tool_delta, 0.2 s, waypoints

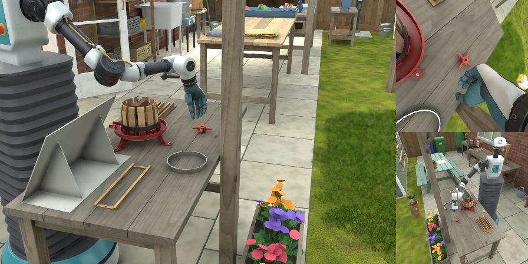R -25 619 1600, 10 87 -47, 26 44 86, 16, tips 15 31 124, 21 63 126, 4 62 125, -13 63 122, -28 65 109. Base. Camera 1509, 0 40 92, 100 1 0

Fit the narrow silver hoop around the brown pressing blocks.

R501467542492496489501t500500500i500500500m500499499r500501500l500499500 B500500500
